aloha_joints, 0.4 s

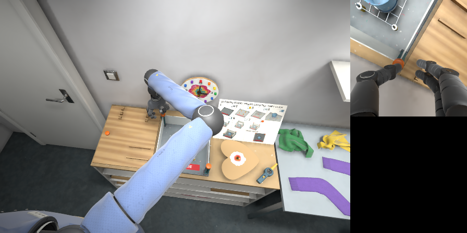R joints 91 40 -109 88 -71 0 23, 842 -303 174, 4 0 -100, -42 91 -2, 35, tips 0 -29 175, 15 29 178, -15 29 179. Torso joints 861. Base. Camera 131 -499 1312, 52 6 -85, 11 -99 0
[1.590, 0.700, -1.896, 1.527, -1.235, -0.004, 0.395, 0.23, 0.000, -0.029, 0.175, 0.015, 0.029, 0.178, -0.015, 0.029, 0.179, 0.861, 0.000, 0.000, 0.000]

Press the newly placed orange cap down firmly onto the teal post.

[1.583, 0.698, -1.877, 1.550, -1.237, 0.007, 0.419, 0.27, 0.000, -0.035, 0.179, 0.015, 0.029, 0.178, -0.015, 0.029, 0.179, 0.861, 0.000, 0.000, 0.000]
